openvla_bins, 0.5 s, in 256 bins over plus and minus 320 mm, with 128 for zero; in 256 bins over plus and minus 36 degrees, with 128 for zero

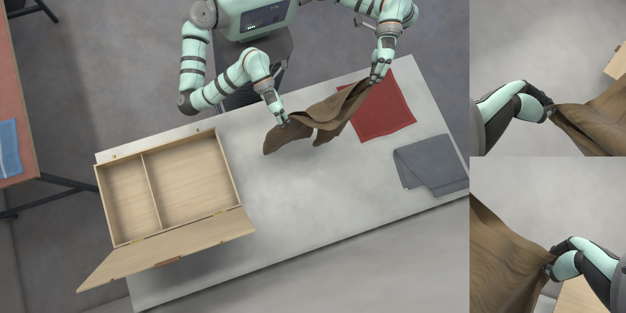R 160 -115 975, 48 53 70, 7 77 -64, 0, tips 11 42 100, 20 47 105, 2 48 105. L 389 -215 871, -9 77 63, 8 -63 77, 0, tips 17 -41 102, 19 -46 106, 6 -41 103. Base. Camera 2243, 1 -20 -98

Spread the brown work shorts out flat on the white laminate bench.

118 121 111 108 73 115 0 128 128 128 128 128 128 128 128 128 140 122 144 138 125 106 0 128 128 128 128 128 128 128 128 128 128 128 128
